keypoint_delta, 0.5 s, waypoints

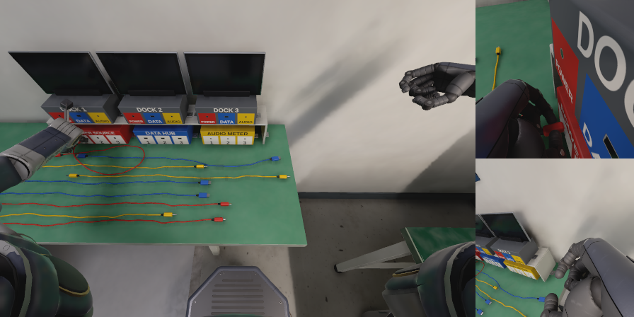R 383 275 370, -81 56 -16, -19 0 98, 11, tips 17 29 107, 18 66 108, 6 43 74, -10 40 66, -22 39 60. L -628 585 510, -2 85 52, 100 0 5, 1, tips 17 -35 106, 18 -58 108, 7 -45 63, -10 -43 56, -22 -42 51. Base. Head 0 54. Camera 1416, 0 81 59, 100 0 0

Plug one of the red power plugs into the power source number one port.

R500500500501501497499501505t500500500i500499500m500500500r500500500l500500500 L499502487508502498499502500t500503500i500497500r500500500l500500500 B500500500 E499499
